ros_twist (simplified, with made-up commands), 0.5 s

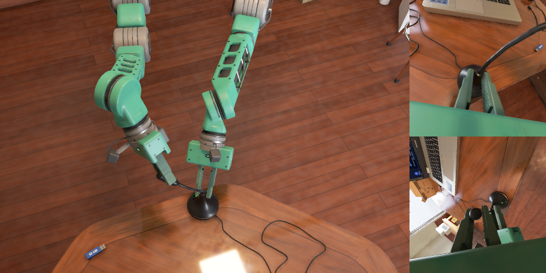R 682 -318 173, 53 25 -81, -77 -27 -58, 18. L 687 -240 53, 63 -39 -68, -53 -85 0, 18. Camera 1163 -400 1039, -54 19 -82, 33 94 0

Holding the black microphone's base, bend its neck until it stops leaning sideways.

right_twist: {linear: {x: -0.014, y: 0.022, z: 0.015}, angular: {x: -0.22, y: -0.13, z: 0.00}}
right_gripper: {position: 0.014}
left_twist: {linear: {x: -0.001, y: -0.001, z: -0.007}, angular: {x: 0.00, y: 0.00, z: 0.00}}
left_gripper: {position: 0.000}
